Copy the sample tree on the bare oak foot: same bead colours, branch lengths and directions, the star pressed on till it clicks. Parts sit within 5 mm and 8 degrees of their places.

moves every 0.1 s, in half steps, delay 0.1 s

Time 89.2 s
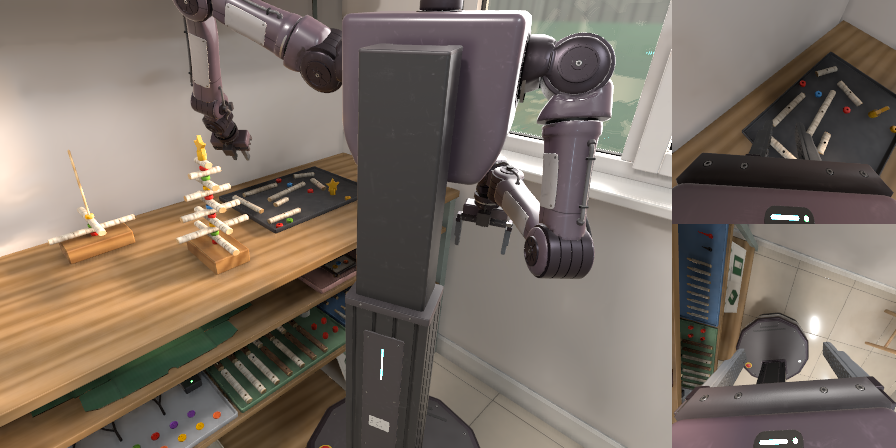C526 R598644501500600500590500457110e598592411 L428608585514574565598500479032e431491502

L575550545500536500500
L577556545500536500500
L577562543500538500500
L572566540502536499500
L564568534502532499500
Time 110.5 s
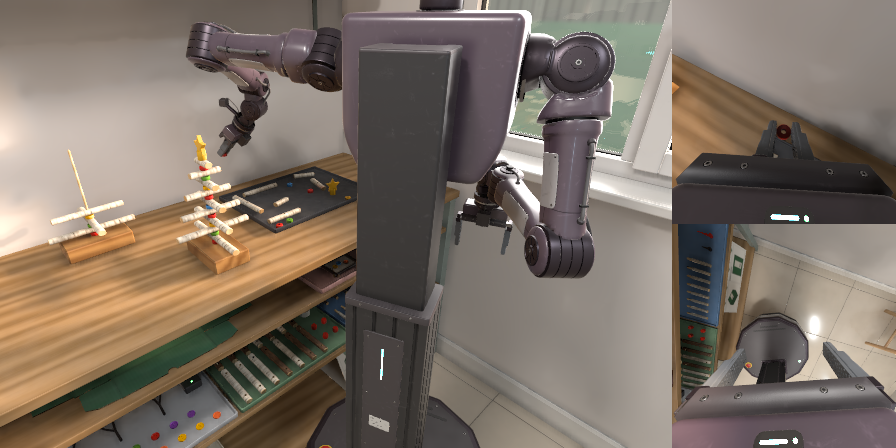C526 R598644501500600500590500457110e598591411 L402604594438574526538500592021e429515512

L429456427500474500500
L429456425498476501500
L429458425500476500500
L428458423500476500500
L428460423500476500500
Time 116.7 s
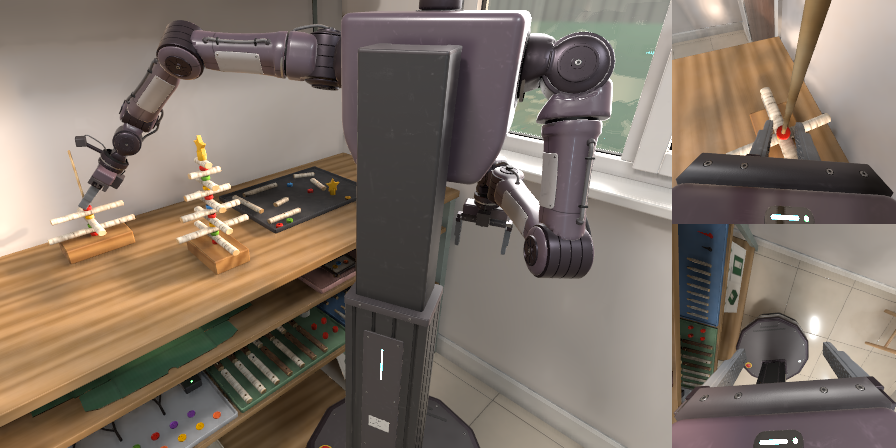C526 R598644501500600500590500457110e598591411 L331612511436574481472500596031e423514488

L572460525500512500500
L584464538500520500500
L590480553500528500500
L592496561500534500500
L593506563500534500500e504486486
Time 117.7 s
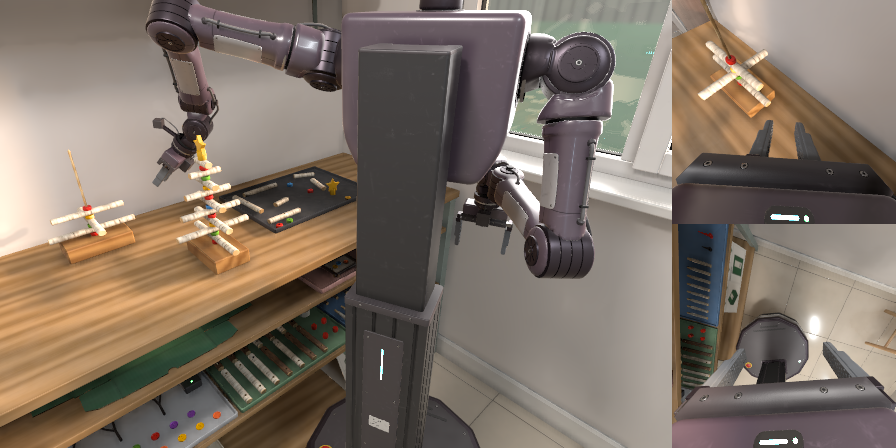C526 R598644501500600500590500457110e598592411 L375608539434574512518500598031e425501477

L587530565500530500500e494516539
L587532565500530500500e496518543
L587536563500530500500e497522549
L586540561500530500500e500522552
L582542562502530499500e501528556
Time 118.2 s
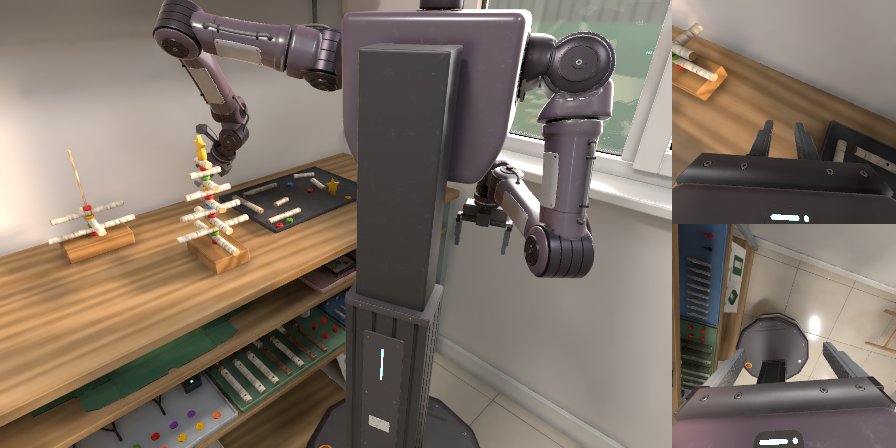C526 R598644501500600500590500457110e598592411 L401618559441574531547501588031e424507491

L580546560502530499500
L576552555500530500500
L565552546500526500500
L547544534500520500500
L531532520500512500500
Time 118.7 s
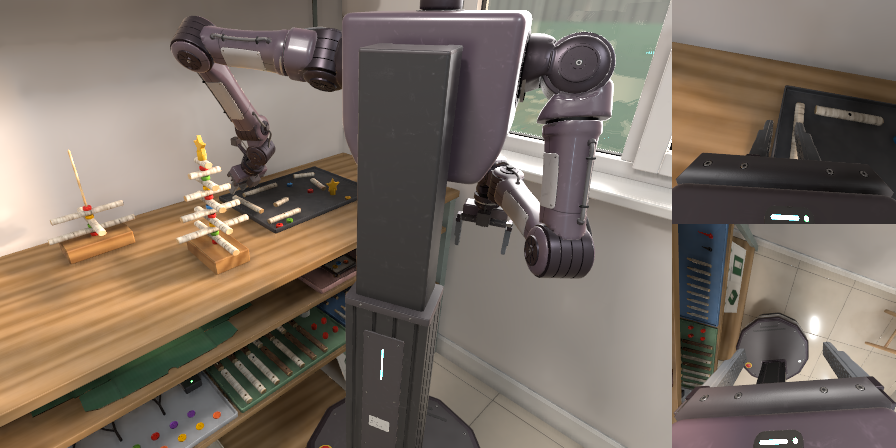C526 R598644501500600500590500457110e598591411 L421632574451574546569500573031e427516507

L517518510
L509508502
hold
hold
hold
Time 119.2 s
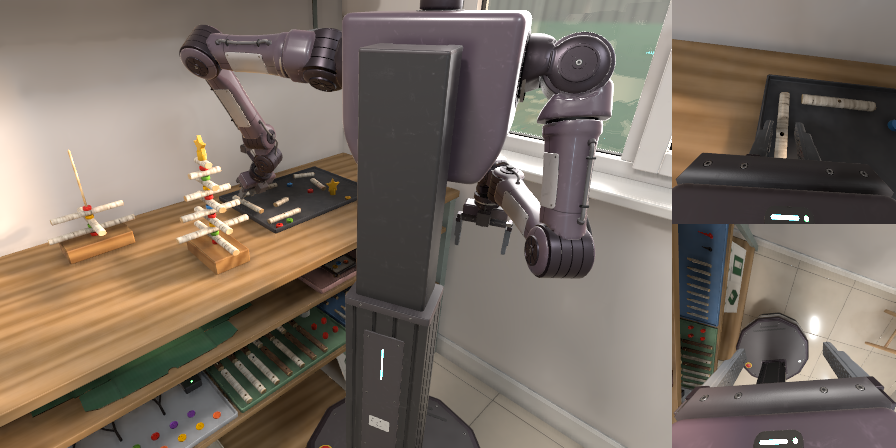C526 R598644501500600500590500457110e598591411 L424636577453574548571501570031e428518510

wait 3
L499512498501500498500
L499526496
L499528496
L501524498
L501516498
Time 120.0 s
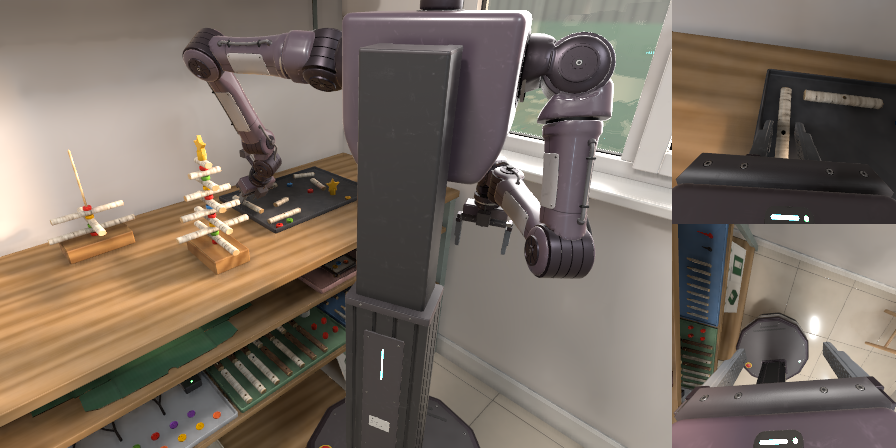C526 R598644501500600500590500457110e598591411 L424641576453574548571499570031e429521513

L501508498
hold
hold
hold
L499498498500500500469
hold
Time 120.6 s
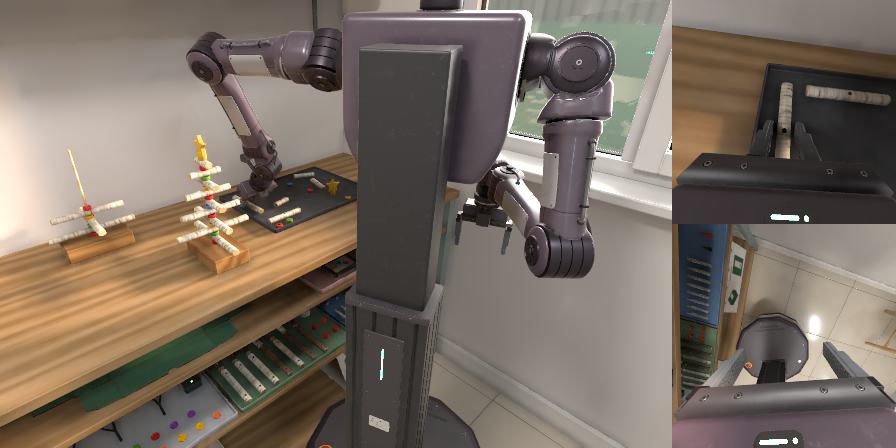C526 R598644501500600500590500457110e598591411 L424643576453574548571499570031e430522514

hold
hold
hold
hold
L501486498
L501466498
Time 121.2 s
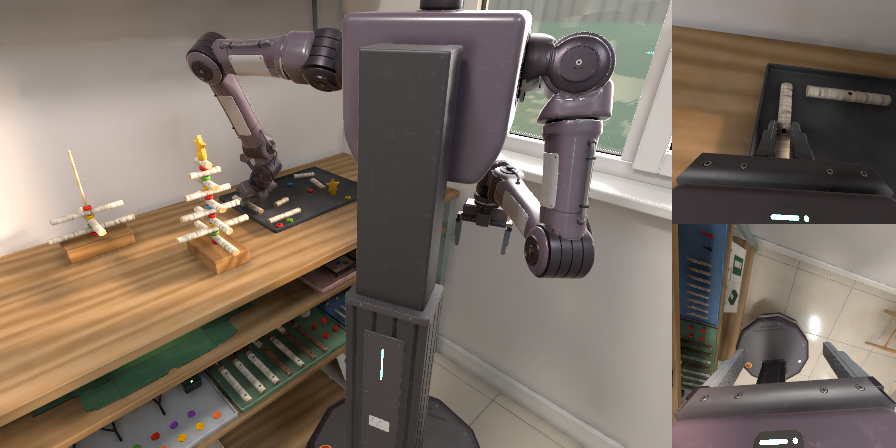C526 R598644501500600500590500457110e598591411 L424643576454575548571499570019e429521514

L489444491
L471428477
L454420469e480450423
L445420466
L440424463
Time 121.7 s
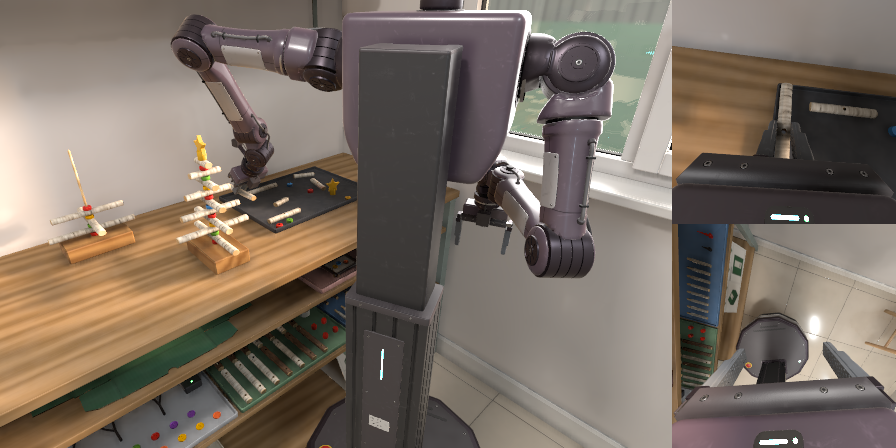C526 R598644501500600500590500457110e598591411 L417626572453575548571499570019e425509496

L435426462
L433430461
L430432460500502500500e512454434
L430436458e516460439
L427438454e520460446
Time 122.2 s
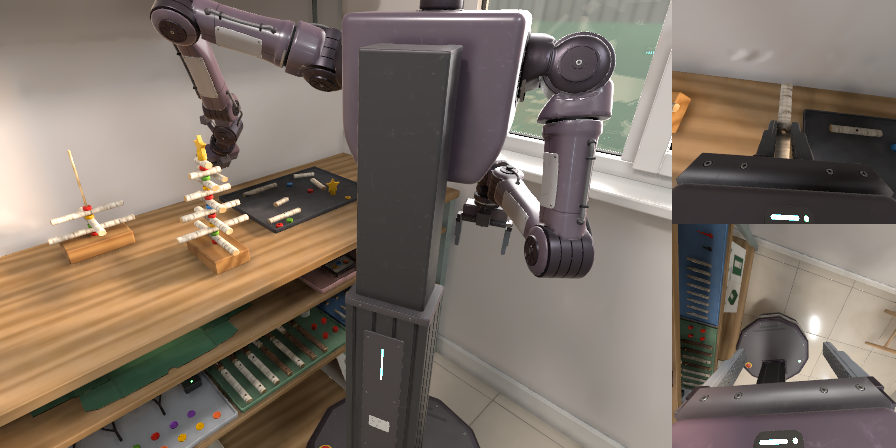C526 R598644501500600500590500457110e598591411 L398607562454575548572499570019e428494477

L426442452e522464452
L426442451501500502500e521468459
L425446449e521472463
L424448447e518478468
L426450446500502500500
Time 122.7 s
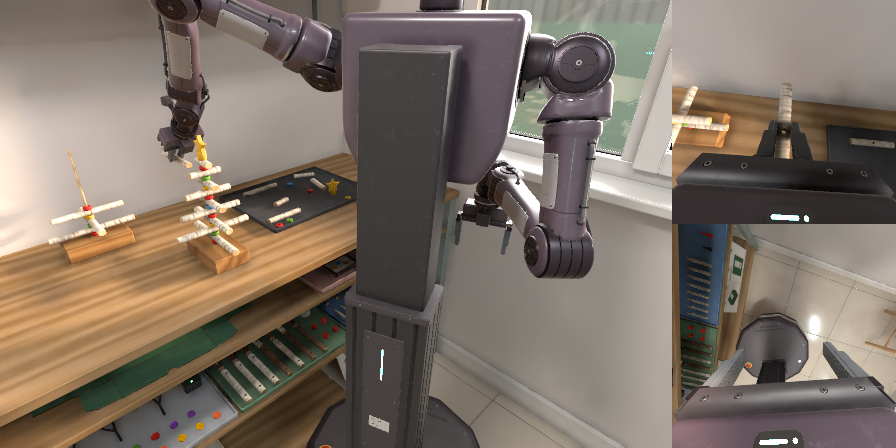C526 R598644501500600500590500457110e598591411 L377592549454574548572500569019e434486465

L426452444
L427454442e515474502
L428456437e516464527
L429458435e510468537
L433460432e504480536
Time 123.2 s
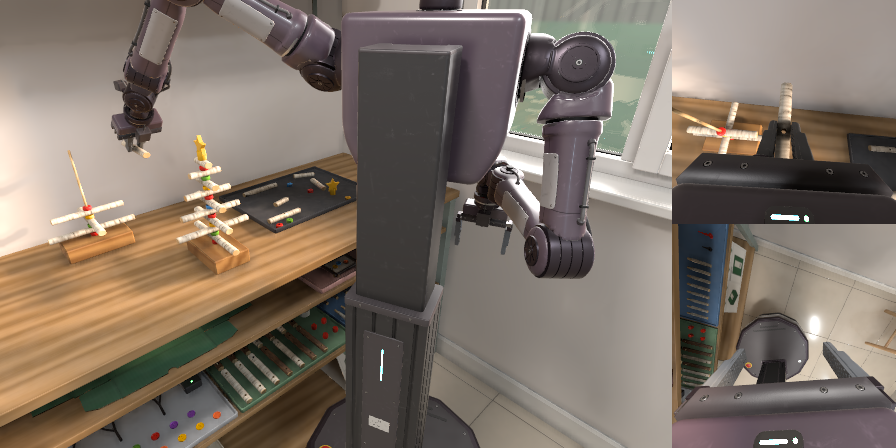C526 R598644501500600500590500457110e598591411 L357579533454575548573500569019e438478467

L436464429e500492529
L442468427501502502500e494506508
L452472433
L466480447
L481488462
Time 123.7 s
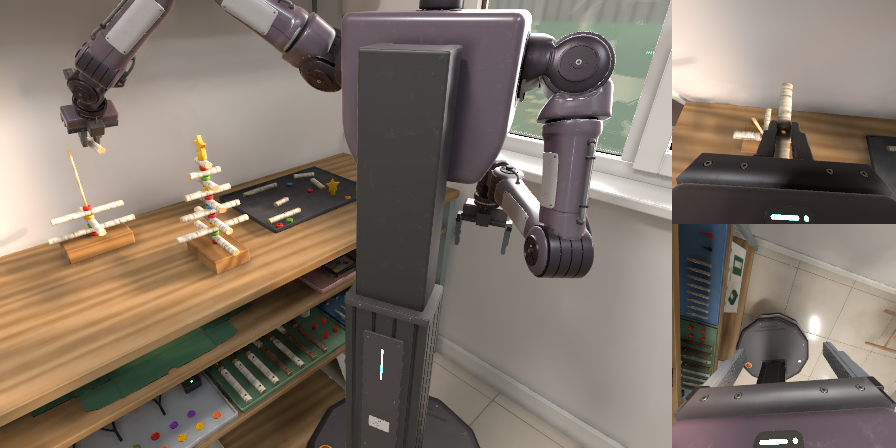C526 R598644501500600500590500457110e598591411 L341571514454574549573500568019e437478468

L490492478
L497494490
L499496496
hold
hold
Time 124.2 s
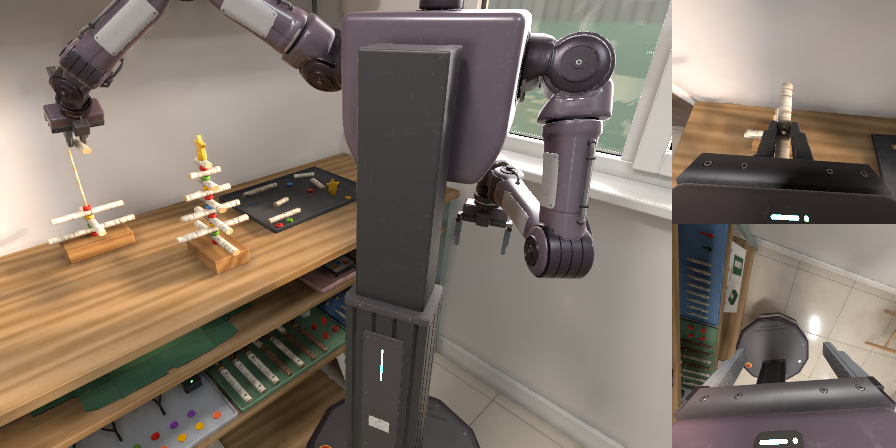C526 R598644501500600500590500457110e598591411 L338570510454574549573500568019e437479467

hold
hold
hold
L504498501
hold
L502498499
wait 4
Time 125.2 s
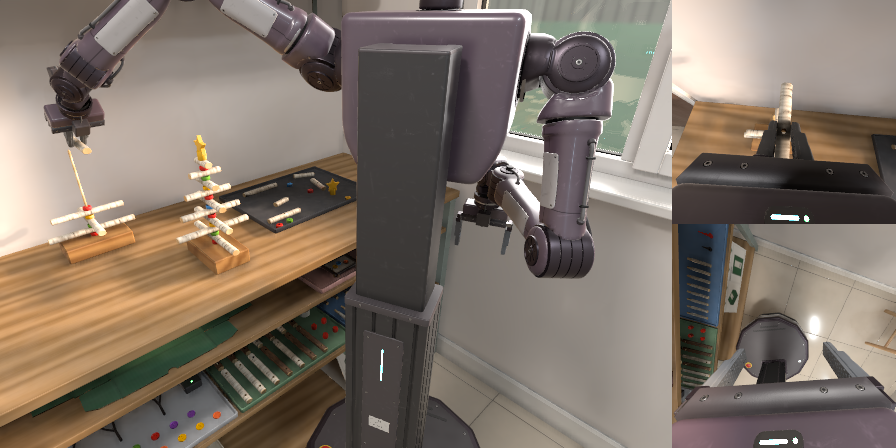C526 R598644501500600500590500457110e598591411 L338570510454574549573500568019e437479467

hold
L483498505
L463498510
L462502511499500498500
L469506507
L484508502
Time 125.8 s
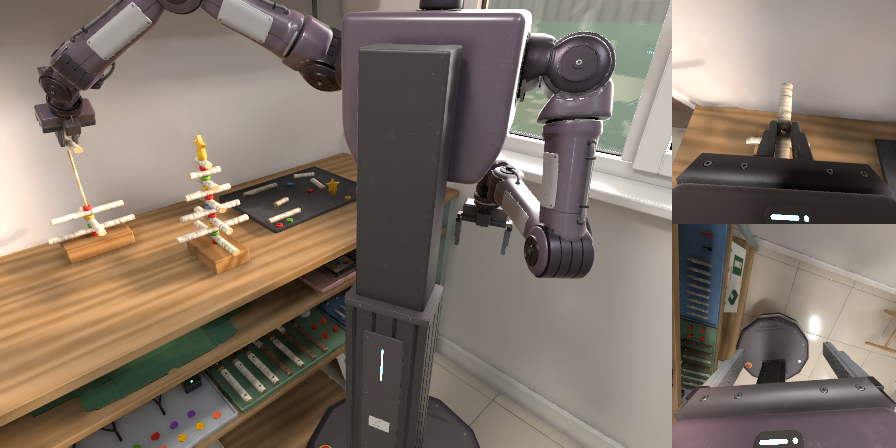C526 R598644501500600500590500457110e598591411 L330571513455575549573500568019e432486469

L500508500
L504510499
L504518499
L502536499
L502554499
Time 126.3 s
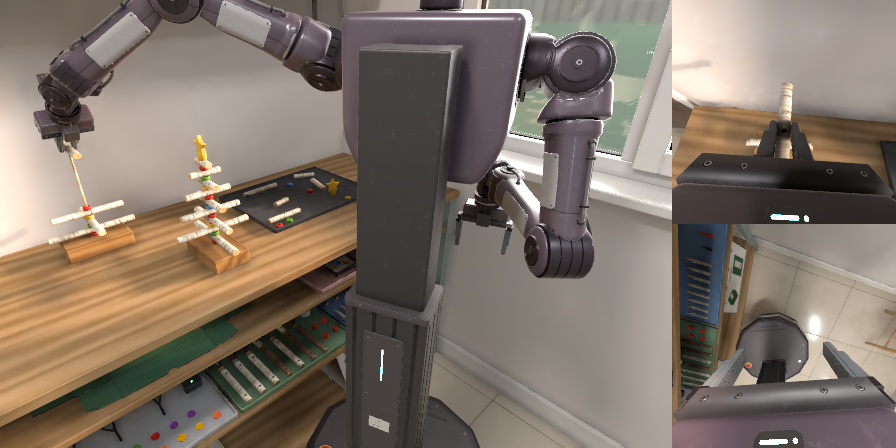C526 R598644501500600500590500457110e598591411 L330577513455575549573500568019e431489469

L500566500
L502572499
L503574497
L504576499
L502576499e487568485
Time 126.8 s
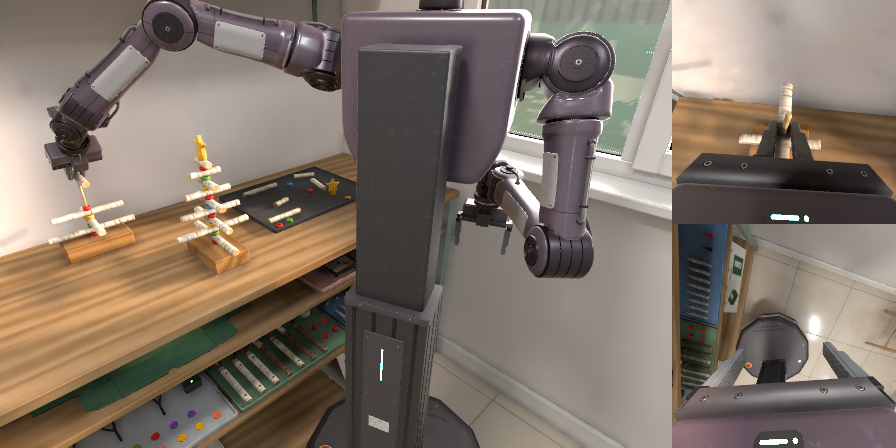C526 R598644501500600500590500457110e598591411 L330597513455575549573500568019e426503470

L502572499e493570477
L503556497e493560483
L501538498e495546491
L501522498e500530494
L504510499
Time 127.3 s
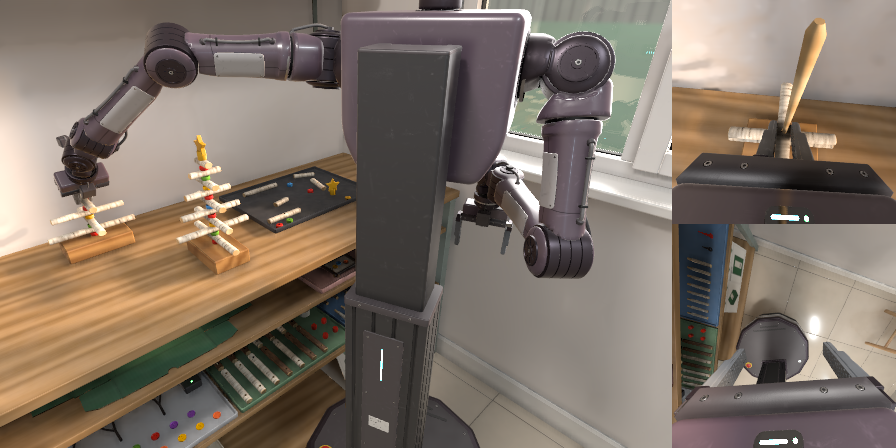C526 R598644501500600500590500457110e598592411 L330611513455575549573500568019e425516465

L504500499
hold
L502498499
hold
L502498499500500500513
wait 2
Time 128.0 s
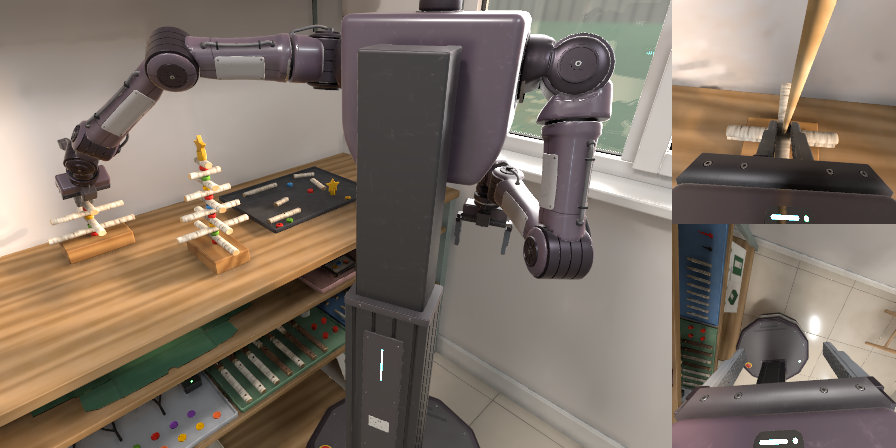C526 R598644501500600500590500457110e598592411 L330612513455575549573500568019e425517465

hold
L505496496
L515484485
L529470477
L546454493
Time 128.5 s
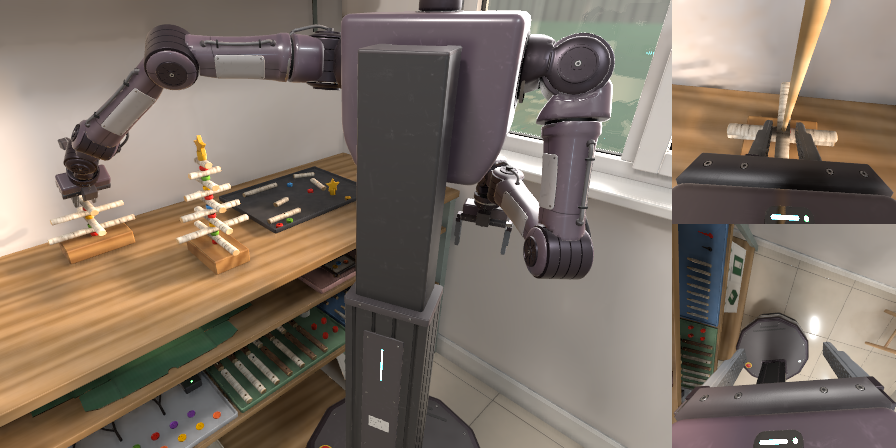C526 R598644501500600500590500457110e598592411 L332610511455575549573500568032e426512462

L560446520
L569456551499500498500
L575472572
L577482582e508460514
L577486582499502498500e506472513
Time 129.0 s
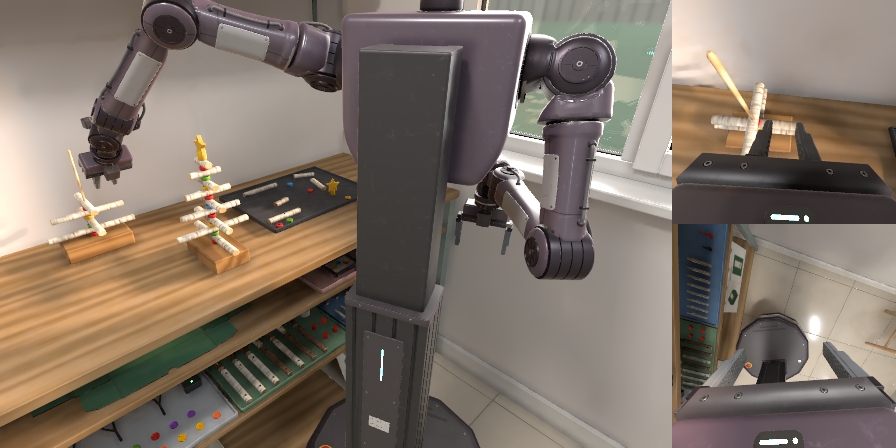C526 R598644501500600500590500457110e598592411 L349600522455575548573500568032e430494462

L579488579500510500500
L581490579500518500500
L581492581500524500500
L581496581500528500500
L584500582500530500500e494502523
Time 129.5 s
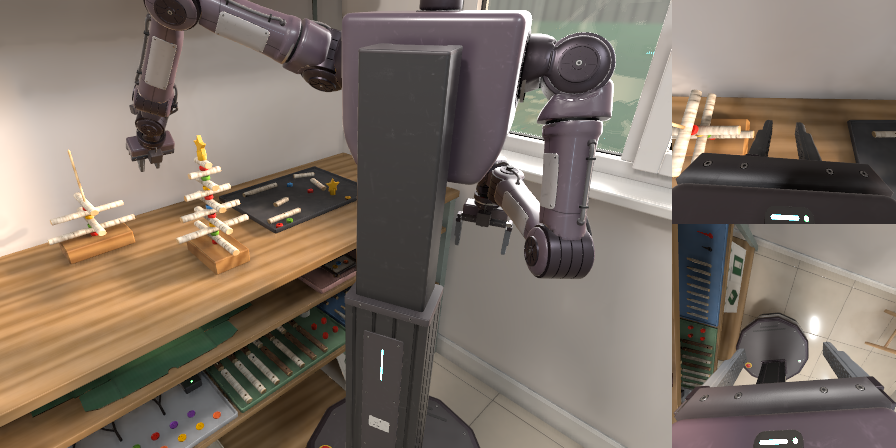C526 R598644501500600500590500457110e598592411 L369597542461576553580500559032e431490466

L583500580502530499500
L585502580502530499500
L585504578500530500500
L585506578500530500500
L587510577502532499500e488520539
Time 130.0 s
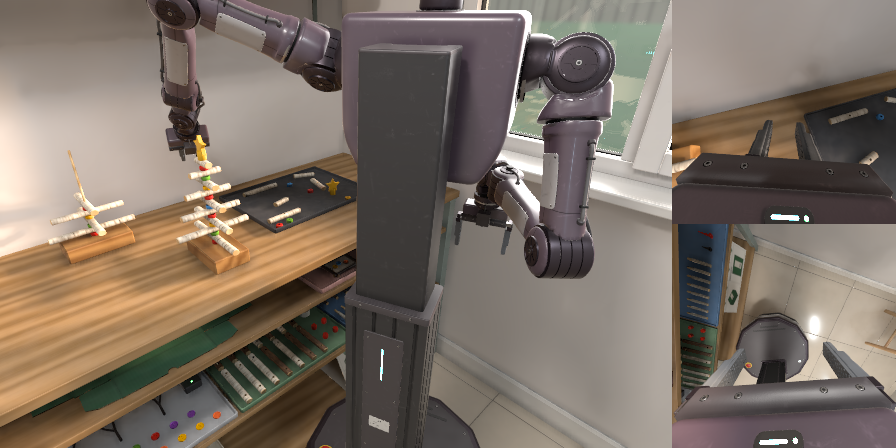C526 R598644501500600500590500457110e598592411 L394598567479575562595500532032e429491477

L586512575502532499500e487528541
L585514573501532502500e488528547
L585518571501532502500e491532555
L585522571502532499500e493534556
L584526570502530499500e494544560
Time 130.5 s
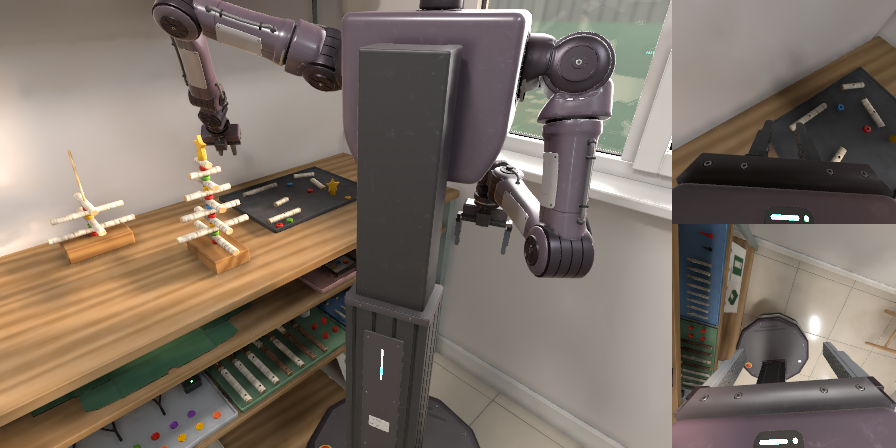C526 R598644501500600500590500457110e598592411 L417603588499575566600500502032e426499490

L586532567502530499500
L583538564500528500500
L582544562500526500500
L579552557502520499500
L573560552502514499500
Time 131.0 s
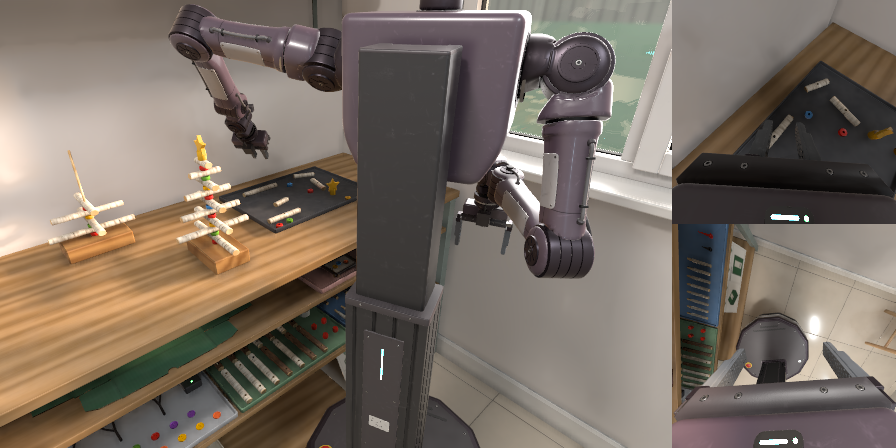C526 R598644501500600500590500457110e598592411 L440615607517575564597500475032e427513508

L568564547
L561568539500502500500
L545562527
L530548516
L516530506
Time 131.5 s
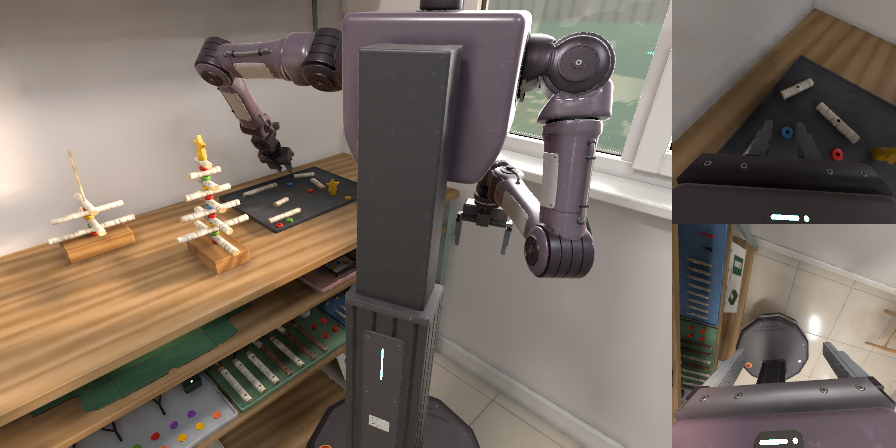C526 R598644501500600500590500457110e598591410 L455633619520575564596500471032e434528521

L509514502
L504504499
hold
hold
hold
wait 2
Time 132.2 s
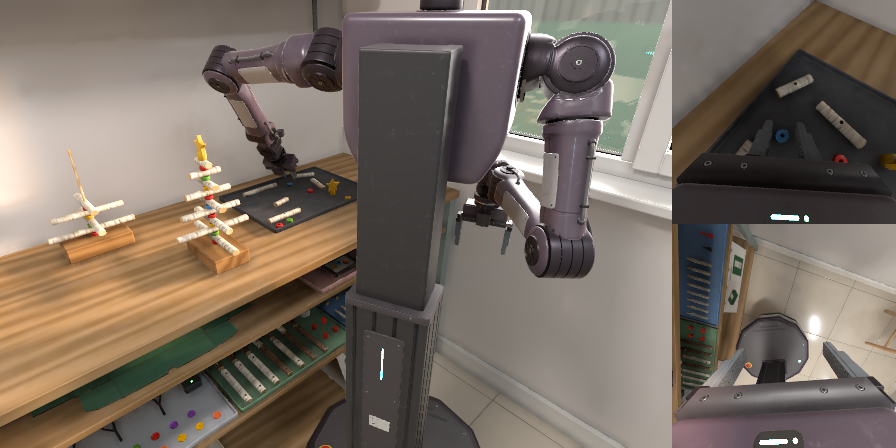C526 R598644501500600500590500457110e598591410 L457636620520574564596500471032e435529523

L499496496
hold
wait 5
L501510498
L503524497502500501500
L501528496
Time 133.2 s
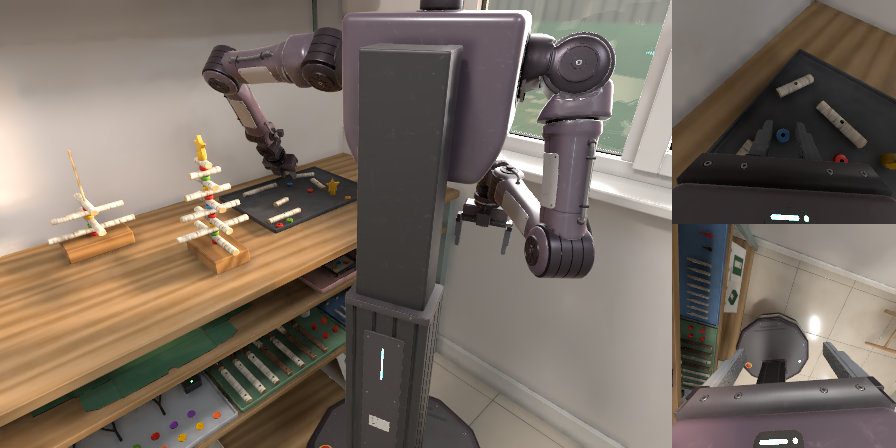C526 R598644501500600500590500457110e598591411 L457638619520574564596500471032e435531524

L501524498
L499516498
L503508495
L499502496
hold
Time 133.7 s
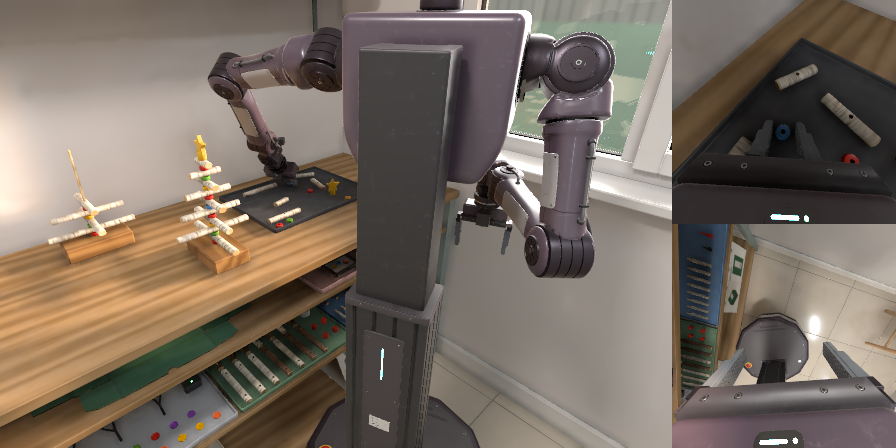C526 R598644501500600500590500457110e598591410 L457643619519574564596500471032e437534525

hold
hold
L501496498500500500468
hold
hold
L501498498
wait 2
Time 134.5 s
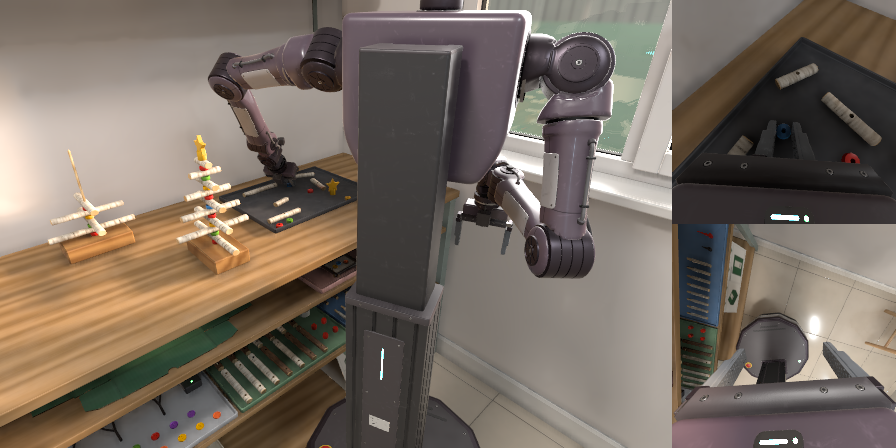C526 R598644501500600500590500457110e598591410 L457643619519574564596500471020e437534525

L501486498
L499466498
L485442492
L467428478
L448424469500498500500
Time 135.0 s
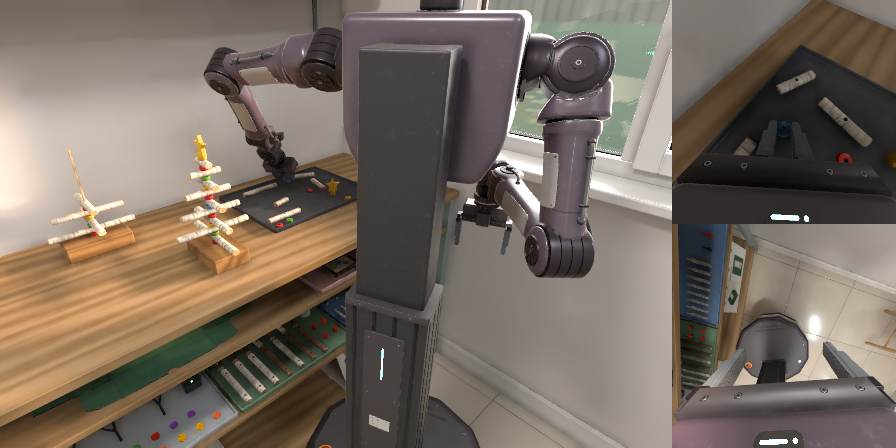C526 R598644501500600500590500457110e598591410 L456637619519574564596501471019e434529522

L433430463500494500500
L425436457500488500500
L420440454500480500500e480452445
L418444453500476500500
L418446453500474500500
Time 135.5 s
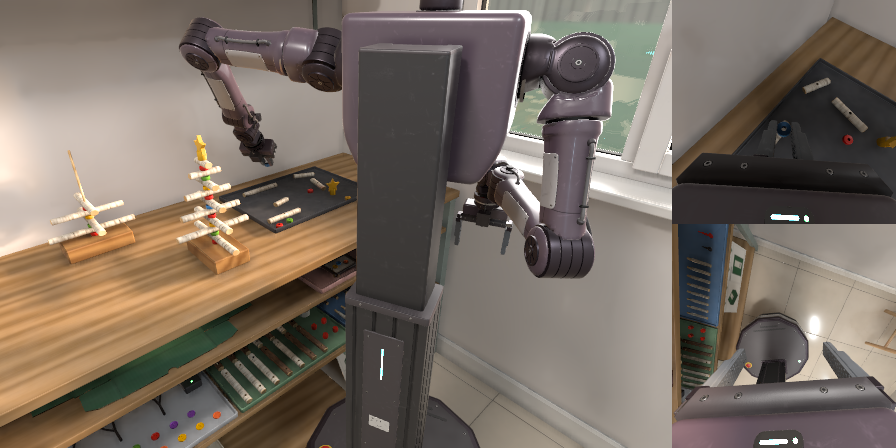C526 R598644501500600500590500457110e598592411 L437619608513574566598501480019e427513508

L417450449500472500500
L416452447500472500500
L414454448500474500500
L414456448500474500500
L416456445500474500500
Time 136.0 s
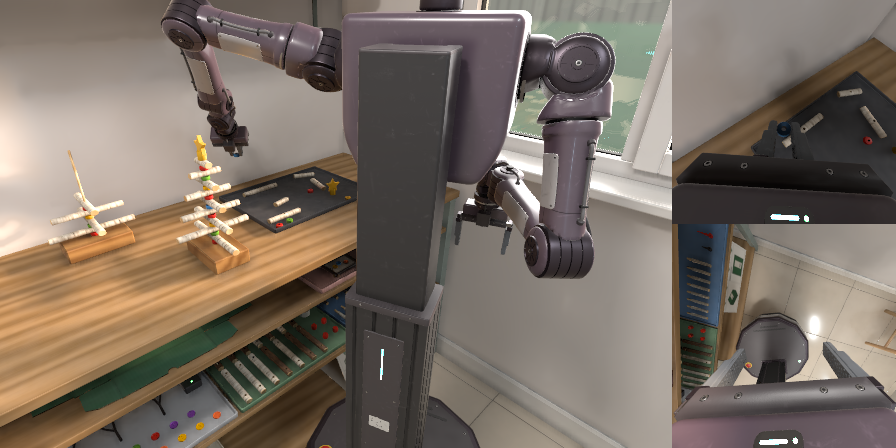C526 R598644501500600500590500457110e598592411 L414605595496574567600501506019e426501494

L415456443500474500500e503476453
L415458441500474500500
L415460443502474499500
L415460441500472500500
L416460441500474500500
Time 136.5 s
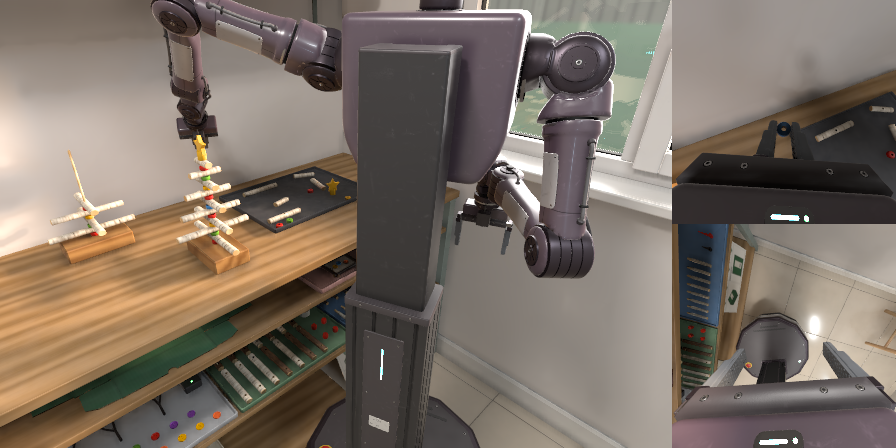C526 R598644501500600500590500457110e598591411 L388593578478574564594500533019e428492480

L418460438501474502500
L417462436501474502500
L419464434500474500500e505494474
L418464432500476500500
L420466431500476500500
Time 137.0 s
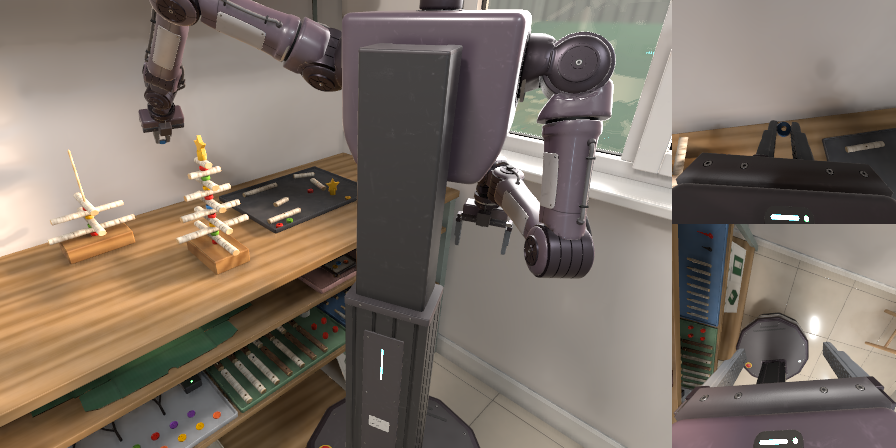C526 R598644501500600500590500457110e598591411 L365583561463574556584500555019e431488472

L421468429500476500500
L425468428500478500500
L427470425501480502500
L430472422501484502500
L433474419
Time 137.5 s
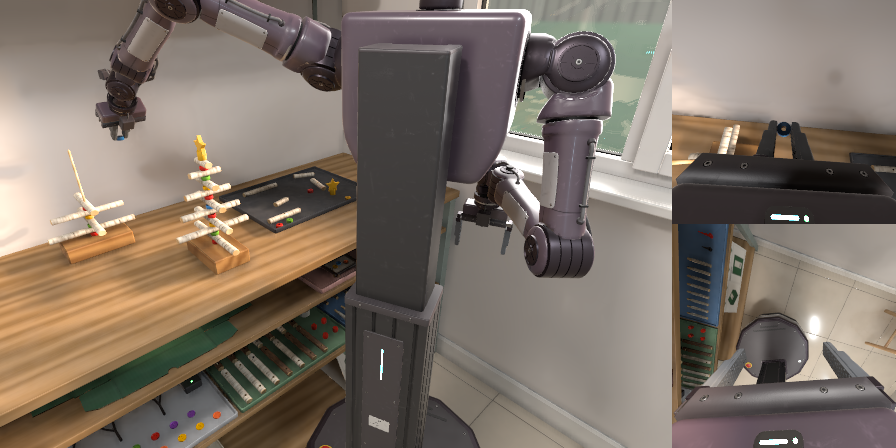C526 R598644501500600500590500457110e598591411 L345576544453574548571500570019e432487469

L439476418
L447480415
L461486422
L476490438500500500500
L488494458
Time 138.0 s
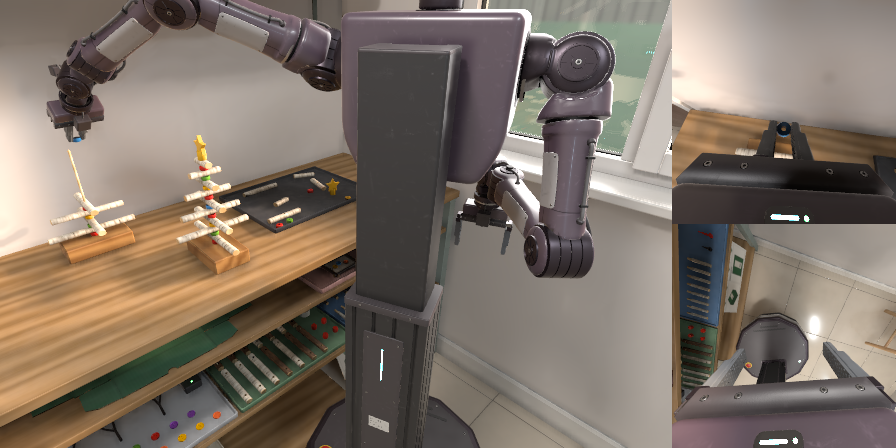C526 R598644501500600500590500457110e598591411 L329570520451574547569500572019e432490463

L495496476
L501498487
hold
hold
L502498499
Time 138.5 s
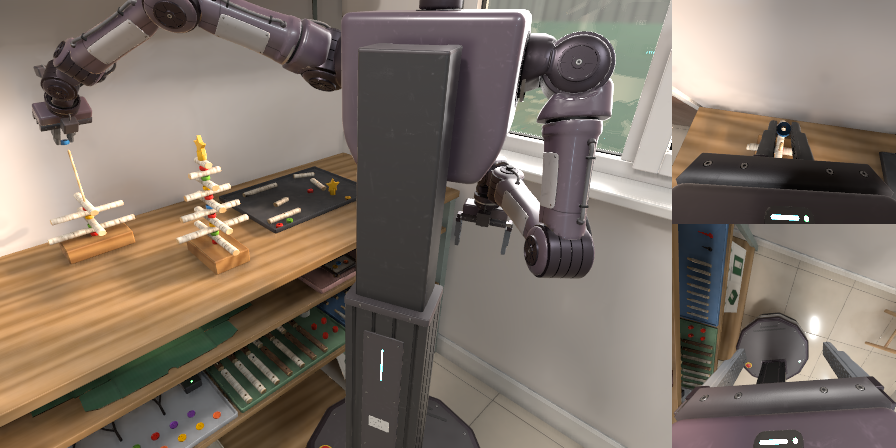C526 R598644501500600500590500457110e598591411 L327570515451574547569500572019e432491462

hold
hold
hold
L504498501
hold
L502498499
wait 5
L510498491
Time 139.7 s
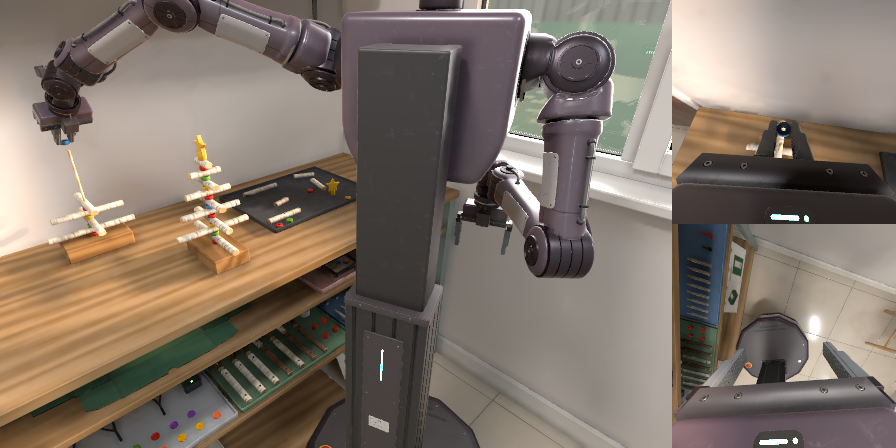C526 R598644501500600500590500457110e598591411 L328570516451574547569500572019e432491462

L518498482
L517500479
L514506484e504506484
L508508491
L504510499
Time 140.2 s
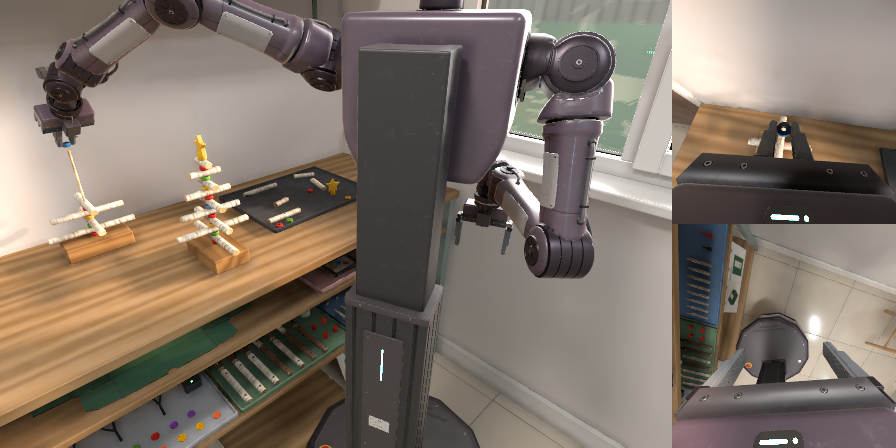C526 R598644501500600500590500457110e598592411 L331571512451574547569500572019e434490458

L502514499
L502520501
L502536499
L502554499
L502576499
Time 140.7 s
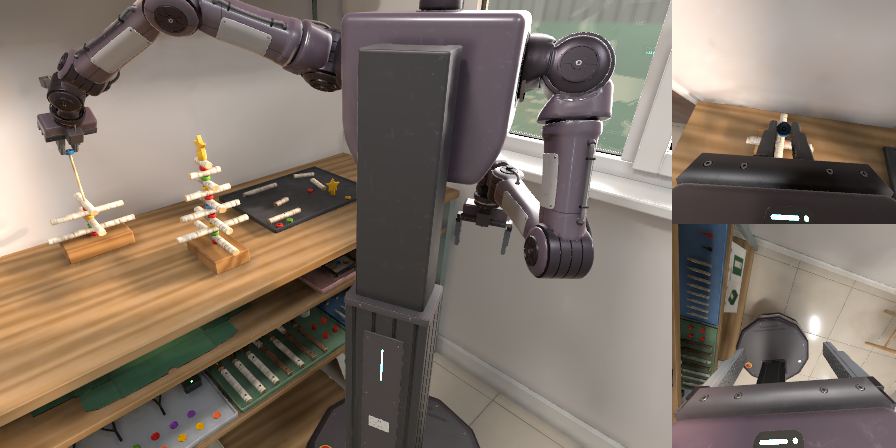C526 R598644501500600500590500457110e598592411 L331579512451574547569500572019e431495458

L502590499
L502596499
L502592499
L504570499
L504542499
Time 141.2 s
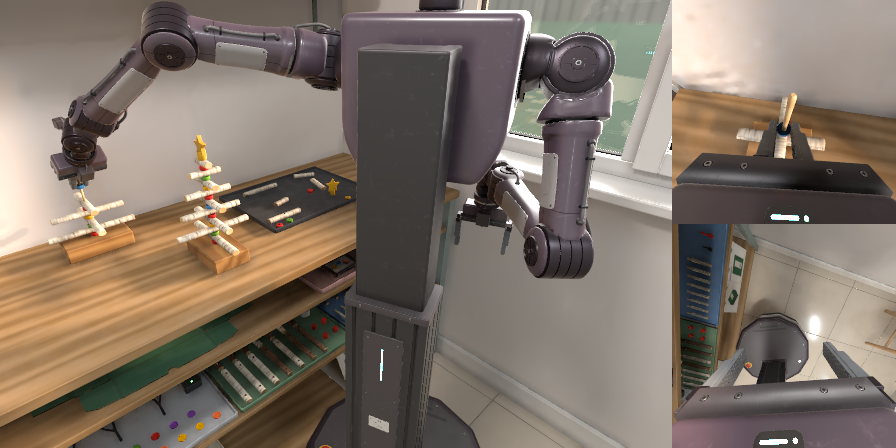C526 R598644501500600500590500457110e598592411 L331603512452574547569500572019e427511461

L504522499
L502510499
L501502498
hold
hold
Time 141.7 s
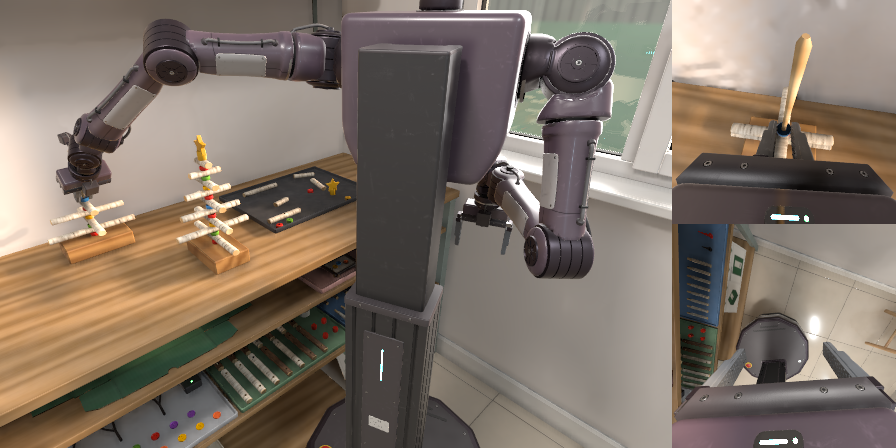C526 R598644501500600500590500457110e598592411 L331608512451574547569500572019e426514461

hold
L502500499500500500512
hold
hold
hold
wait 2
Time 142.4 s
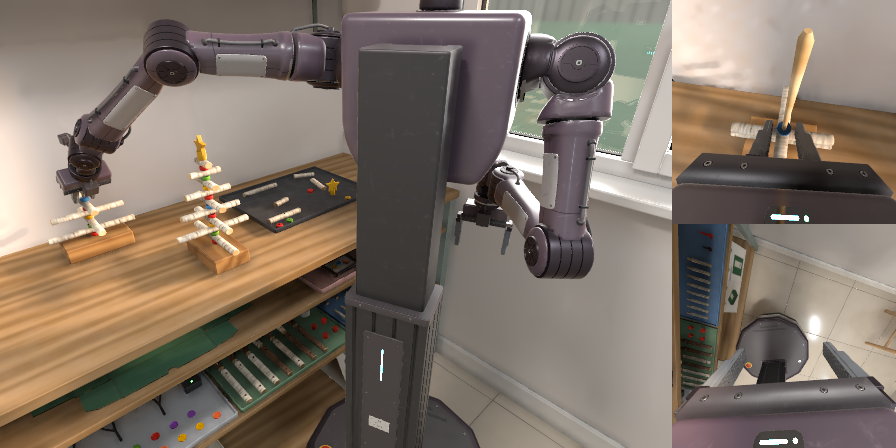C526 R598644501500600500590500457110e598592411 L331608512451574547569500572031e426514461

L510490493
L521478479
L540464474
L563454482
L578456503500508500500e525426485
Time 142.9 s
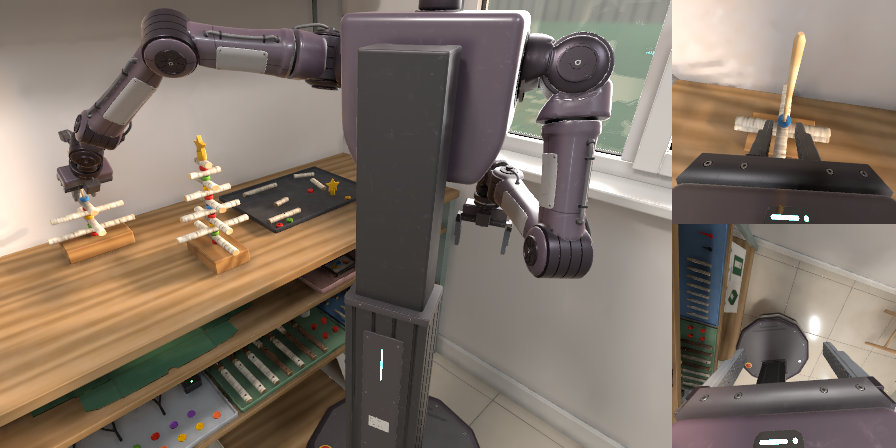C526 R598644501500600500590500457110e598592411 L335605509451574547569500572031e429508457

L580470531500524500500e512434521
L578484555500536500500e501448548
L577494567499538498500e498466542
L576496570499538498500e500478529
L577496572502538499500
